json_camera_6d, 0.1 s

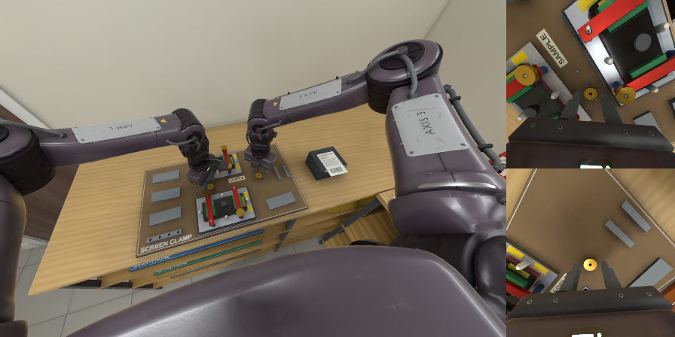R 26 15 698, 0 59 81, 87 39 -29, 40. L -174 57 661, 0 59 81, -37 75 -55, 40. Base. Camera 622, 0 -59 -81
{"right": {"position": [0.026, 0.015, 0.698], "rotation": [0.486, -0.705, 0.516, 0.874, 0.390, -0.289], "gripper": 0.040}, "left": {"position": [-0.174, 0.057, 0.661], "rotation": [0.930, 0.295, -0.218, -0.367, 0.749, -0.551], "gripper": 0.040}, "base": [0.000, 0.000, 0.000]}

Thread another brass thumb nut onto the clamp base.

{"right": {"position": [0.026, 0.014, 0.698], "rotation": [0.486, -0.705, 0.516, 0.874, 0.390, -0.289], "gripper": 0.040}, "left": {"position": [-0.174, 0.066, 0.673], "rotation": [0.930, 0.297, -0.216, -0.367, 0.754, -0.545], "gripper": 0.040}, "base": [0.000, 0.000, 0.000]}
